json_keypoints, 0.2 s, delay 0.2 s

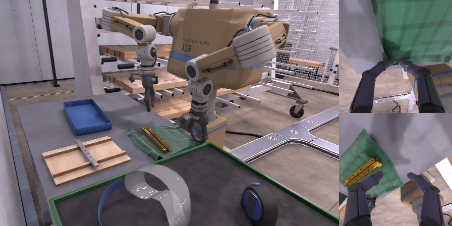R 276 -98 94, -3 10 -99, -80 -60 -3, 55, tips 0 -36 146, 0 35 146. L 238 152 17, -17 -8 -98, -15 -98 10, 10, tips 0 15 146, 0 -12 145. Base. Camera 904 653 459, -66 -66 -37, -72 69 5
{"right": {"points": [279.4, -109.6, 213.2, 305.5, -75.2, 95.2, 245.5, -119.9, 92.6], "thumb": [0.0, -36.0, 145.5], "index": [0.0, 35.5, 146.5]}, "left": {"points": [258.9, 161.4, 134.9, 236.1, 137.6, 18.6, 240.6, 166.8, 15.5], "thumb": [0.0, 14.7, 146.4], "index": [0.0, -11.6, 145.3]}, "base": [0.0, 0.0, 0.000]}

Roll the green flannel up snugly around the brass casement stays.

{"right": {"points": [281.3, -106.7, 214.0, 308.3, -74.0, 95.5, 246.6, -117.3, 93.5], "thumb": [0.0, -35.5, 145.6], "index": [0.0, 35.2, 146.5]}, "left": {"points": [255.1, 184.6, 153.6, 229.5, 152.5, 38.4, 236.6, 199.0, 33.6], "thumb": [0.0, 17.9, 146.3], "index": [0.0, -24.8, 148.2]}, "base": [0.0, 0.0, -0.001]}
